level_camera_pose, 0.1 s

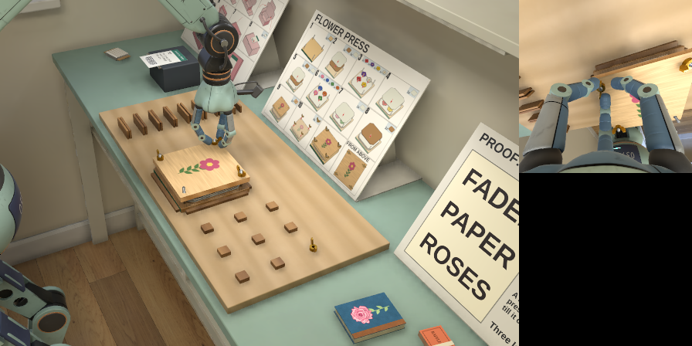R -75 752 1154, -1 100 1, -32 0 -95, 20, tips 0 -18 147, 16 9 147, -15 8 146. Base. Camera 1632, 2 59 81, 100 -3 0
R481688539499600501468500405020t500500500i500500500m500500500 B500500500

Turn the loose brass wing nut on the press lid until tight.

R480688538499600500430499429019t500501500i500501500m499498500
